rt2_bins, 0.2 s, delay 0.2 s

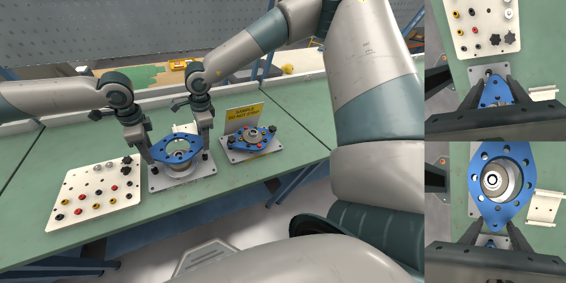R 516 -120 96, 1 -2 -100, 100 -1 1, 66. L 517 92 96, 1 1 -100, 100 1 1, 64. Base. Camera 130 -26 528, 63 -22 -74, -33 -95 0

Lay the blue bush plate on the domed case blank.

0 128 128 124 128 128 128 135 128 128 124 128 128 128 139 128 128 128
